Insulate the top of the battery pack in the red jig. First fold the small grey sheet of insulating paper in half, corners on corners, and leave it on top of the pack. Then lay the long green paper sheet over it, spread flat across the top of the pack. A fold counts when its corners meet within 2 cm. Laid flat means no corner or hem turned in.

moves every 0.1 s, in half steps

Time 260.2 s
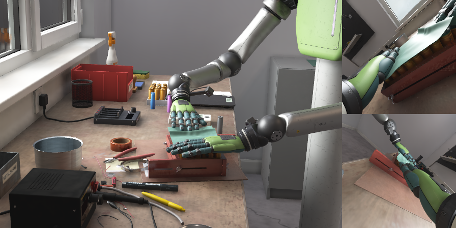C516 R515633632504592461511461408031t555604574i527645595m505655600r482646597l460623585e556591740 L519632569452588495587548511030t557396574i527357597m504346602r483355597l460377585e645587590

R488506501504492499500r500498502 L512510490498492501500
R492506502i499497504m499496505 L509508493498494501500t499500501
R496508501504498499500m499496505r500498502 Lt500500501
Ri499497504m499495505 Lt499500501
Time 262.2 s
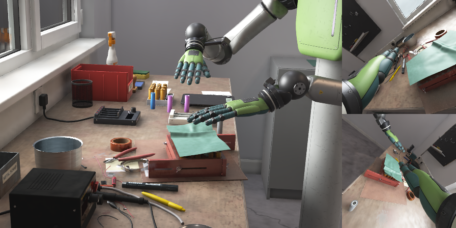C516 R520596648497597476485475404029t555604574i527643597m504653602r482645598l460623585e549583759 L534604559464593494592537514030t556396574i527357597m504346602r483355597l460377585e656581581

R509468518504510499500 L552440465502502485500t497499500
R505482511502506499500 L544450471503500487500t500499500
R501494504 L537458475503500489500t500499500
L528468482502500491500t502501500
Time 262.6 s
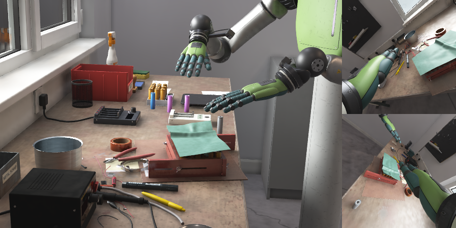C516 R521591651496597478480477405029t555604574i527643597m504653602r482645598l460623585e548582760 L545593553473596496595527514029t555396574i527357597m504346602r483355597l460377585e662574574

L521476486500500494500
L512486492
hold
L500500500
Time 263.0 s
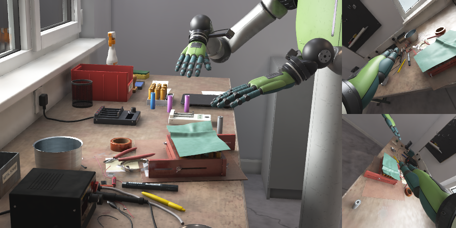C516 R521591651496597478480477405029t555604574i527643597m504653602r482645598l460623585e548581760 L548589551476597496596525514030t556396574i527357597m504346602r483355597l460377585e663571572

hold
hold
hold
hold
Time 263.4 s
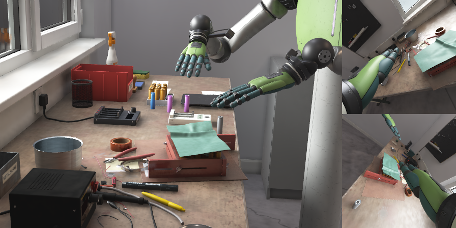C516 R521591651496597478480477405029t555604574i527643597m504653602r482645598l460623585e548581760 L548589551476597496596525514030t556396574i527357597m504346602r483355597l460377585e663571572

hold
hold
hold
hold
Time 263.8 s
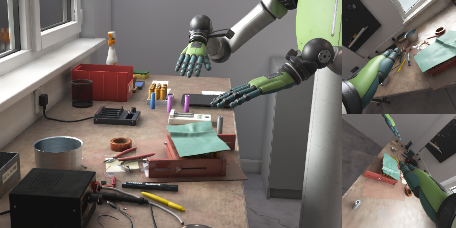C516 R521591651496597478480477405029t555604574i527643597m504653602r482645598l460623585e548581760 L548589551476597496596525514030t556396574i527357597m504346602r483355597l460377585e663571572

done
